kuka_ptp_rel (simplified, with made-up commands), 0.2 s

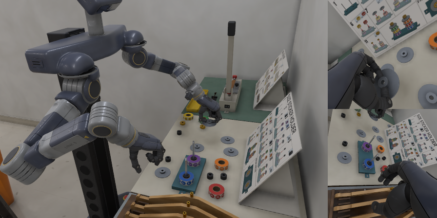R joints 92 67 -65 108 101 -93 -43, 361 -328 208, 1 1 -100, 54 84 1, 44, tips 15 17 124, 24 76 125, 6 76 125, -10 40 66, -21 39 59. L joints 49 63 -92 115 29 -86 68, 469 146 104, 0 0 -100, -100 -10 0, 12, tips 17 -25 107, 18 -59 108, 7 -44 66, -10 -42 58, -22 -40 53. Torso joints 589. Base. Camera 637 -875 697, -32 83 -45, 94 34 -5

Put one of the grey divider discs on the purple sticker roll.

R: PTP_REL {A1 -0.05, A2 0.13, A3 0.13, A4 -0.01, A5 0.13, A6 -0.06, A7 0.10}
R: GRIP(44.1)
L: PTP_REL {A1 -8.50, A2 2.08, A3 2.97, A4 -0.41, A5 2.21, A6 -3.18, A7 1.71}
L: GRIP(8.1)
L: SET_ring({ring_x 0.1, ring_y 0.1, ring_z 1.4})
L: SET_little({little_x -0.9, little_y -0.6, little_z 1.4})
SET_torso({t1 -1.0})
